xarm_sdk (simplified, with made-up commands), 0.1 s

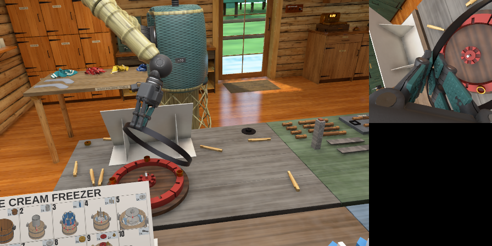R 837 -213 296, 47 -43 -77, -56 53 -63, 6. Base. Camera 1705 -115 696, -90 7 -43, 10 99 -5
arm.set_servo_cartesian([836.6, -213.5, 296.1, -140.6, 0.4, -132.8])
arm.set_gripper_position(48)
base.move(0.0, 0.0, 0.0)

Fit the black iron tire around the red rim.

arm.set_servo_cartesian([836.9, -213.8, 281.9, -141.2, 0.5, -132.7])
arm.set_gripper_position(0)
